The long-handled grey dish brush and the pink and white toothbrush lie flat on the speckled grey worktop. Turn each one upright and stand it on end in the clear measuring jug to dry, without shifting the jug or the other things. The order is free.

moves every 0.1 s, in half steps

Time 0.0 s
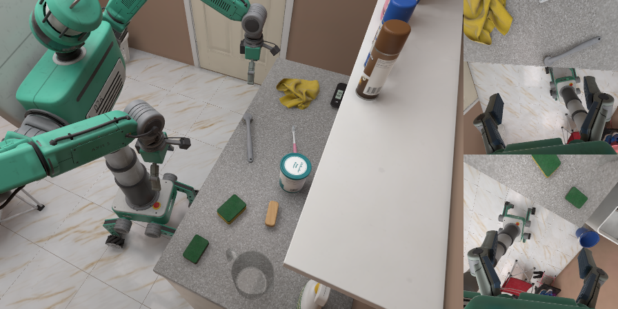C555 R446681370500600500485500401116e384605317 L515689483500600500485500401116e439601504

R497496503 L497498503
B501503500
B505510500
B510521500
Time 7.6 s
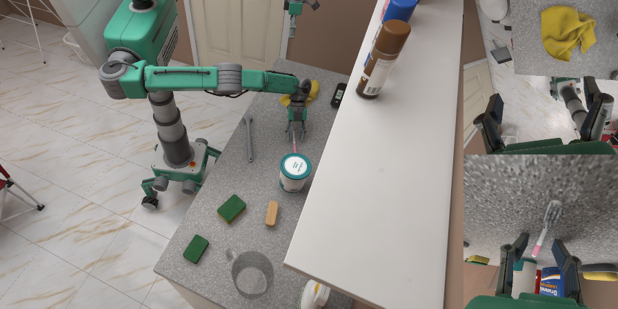C555 R560750448497582442600500494042e491667449 L561689551500600500485500401116e485600572

hold
R496502500500500500460
R496502500500500500490
R496502500500500500490
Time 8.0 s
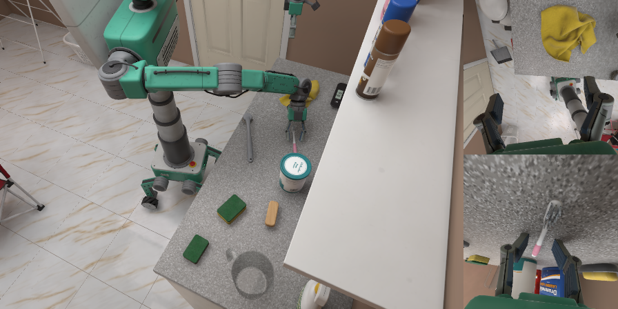C555 R560750448497582442600500494042e491667449 L561689551500600500485500401116e485601572

R496502500500500500490
hold
R497502497502500499466
hold
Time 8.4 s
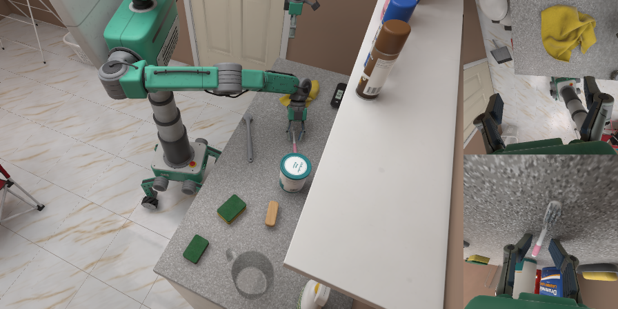C555 R560750448497582442600500494031e491668449 L561689551500600500485500401116e485601572

hold
hold
hold
R497502497
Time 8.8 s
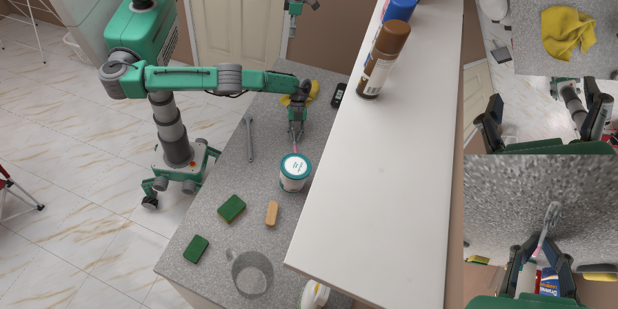C555 R560750448497582442600500494009e491667449 L561689551500600500485500401116e485601572

hold
hold
hold
R481482495
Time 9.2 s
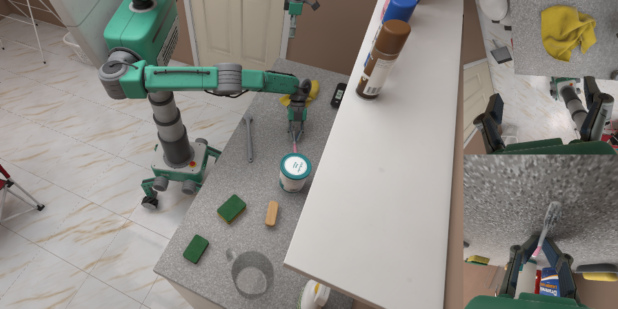C555 R560750448497582442600500494009e491667449 L561689551500600500485500401116e485601572

R462460489503502497500e500442451
R447434480510510492500
R436418473517518487500
R433410464520522484500
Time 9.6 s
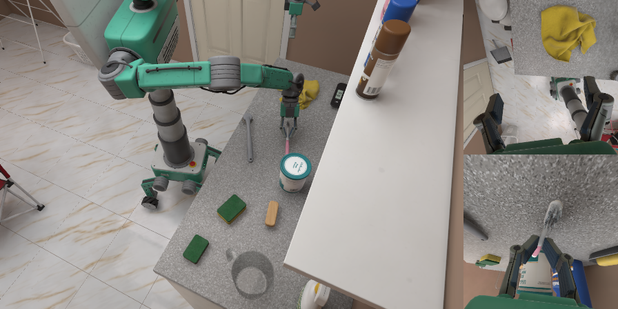C555 R550737444499586449599493487009e489649435 L561689551500600500485500401116e485601572

R433408455521522481500e454402396
R438410444521524481500e441416392
R443414436521524481500e433430393
R447418428521524481500e426442396
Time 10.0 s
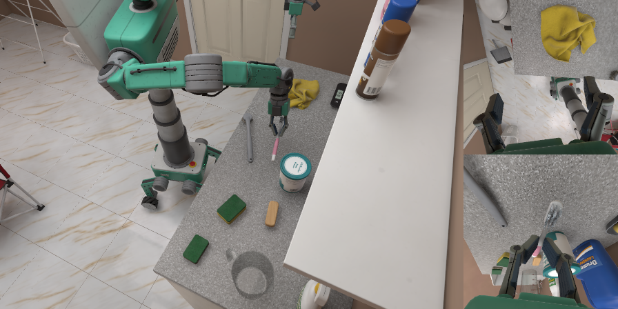C555 R538720433504592461594483470009e477630413 L561689551500600500485500401116e485601572

R450422420521524481500e418454397
R456426414521524481500e410466399
R461430410521524481500e408482405
R466436406521524481500e406494410
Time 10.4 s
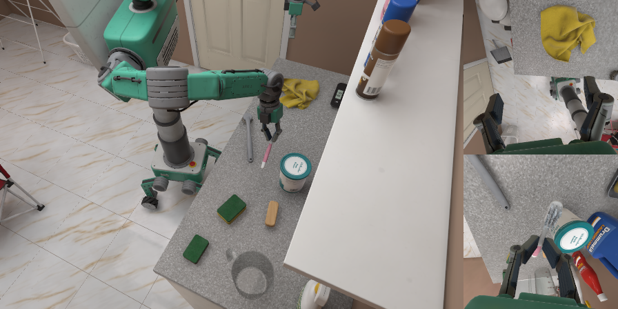C555 R530706415512596474584477452009e458621391 L561689551500600500485500401116e485601572

R470442404519522482500e406506416
R473446401519522482500e409516424
R475450400519522482500e412526431
R479452399519524482500e415532440
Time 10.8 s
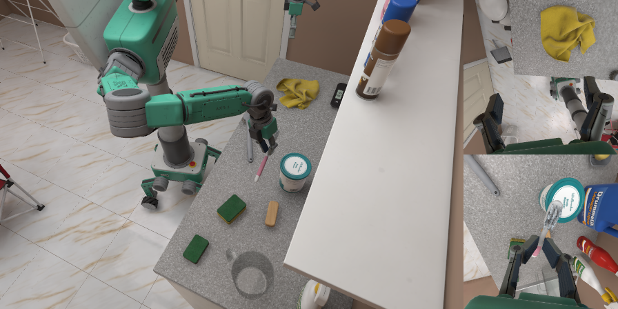C555 R524696394521597486572475436009e437624375 L561689551500600500485500401116e485601572

R482456396519524482500
R483460393519522482500
R485464392518522480500
R485468392518522480500
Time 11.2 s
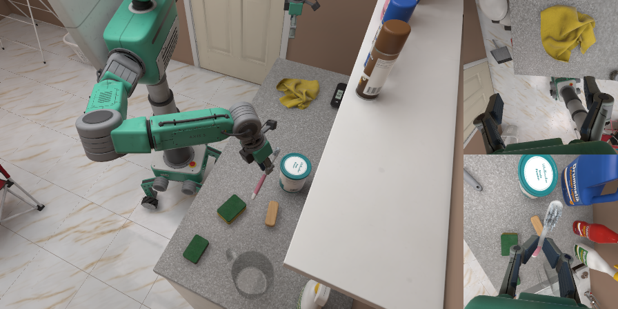C555 R521689371533594495557476421009e420632365 L561689551500600500485500401116e485601572

R486472392520524480500e453548473
R488476391520524480500e466544479
R489478388518524480500e475540484
R491480388518522480500
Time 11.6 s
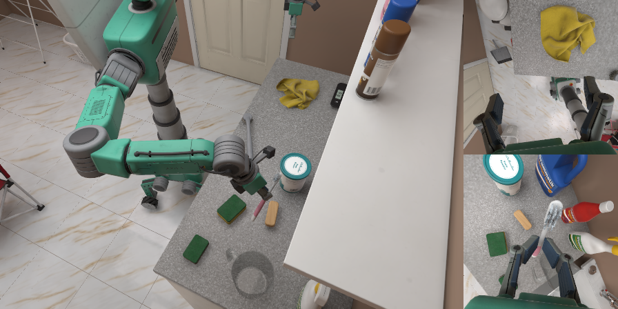C555 R519685348545589502540482410009e411641360 L561689551500600500485500401116e485601572

R491484388519522482500
R491486388519522482500
R492490390518524480500
R492492390518524480500
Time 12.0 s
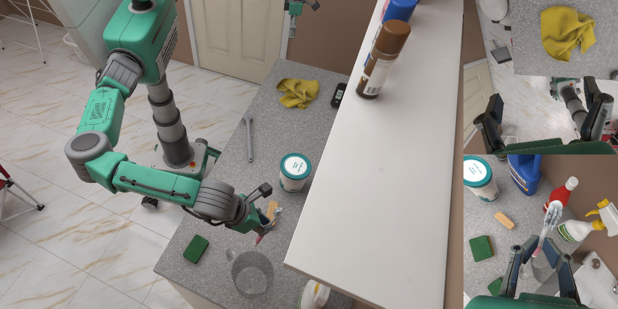C555 R518683324557582507524491403009e410645359 L561689551500600500485500401116e485601572

R492494394516522481500
R494496410515518484500
R495498431512516487500
R496498463
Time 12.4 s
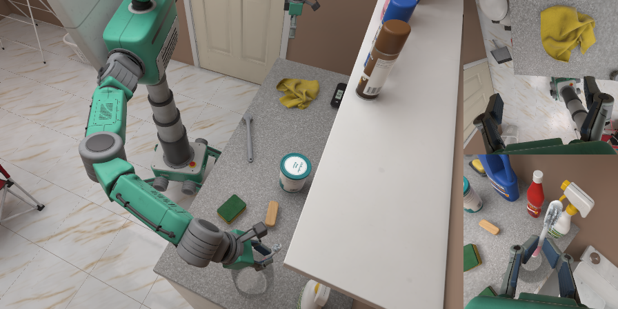C555 R517684306566574508511500401009e417647360 L561689551500600500485500401116e485601572

R496496491501504497500
hold
hold
hold
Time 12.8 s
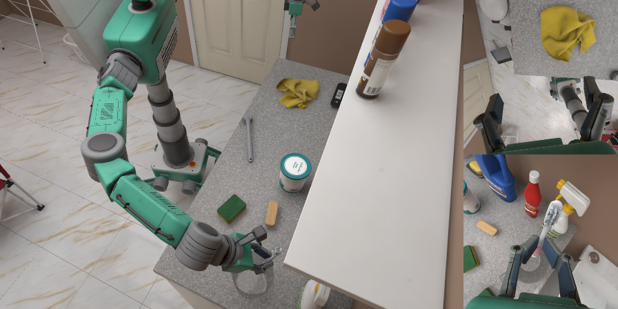C555 R517684305567574507511500401009e418647360 L561689551500600500485500401116e485601572

hold
R497496508
R498494511
R496494512
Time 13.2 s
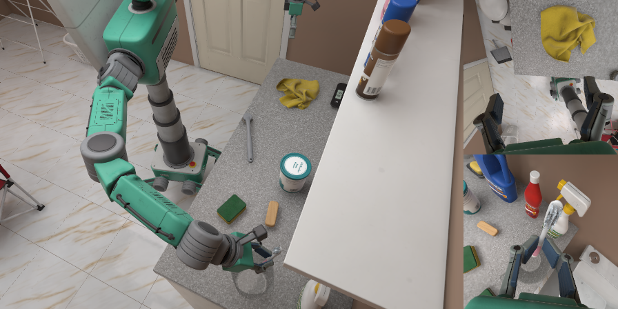C555 R517684306567574507511500401009e418647360 L561689551500600500485500401116e485601572

hold
hold
hold
R497528503
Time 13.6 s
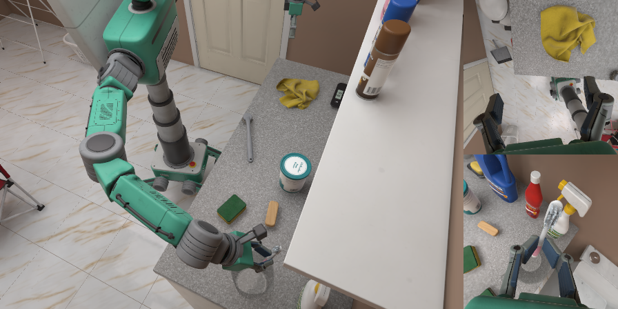C555 R517684306567574507511500401009e417647360 L561689551500600500485500401116e485601572

R499562503
R496592501
R496600501499500498500
R497606503
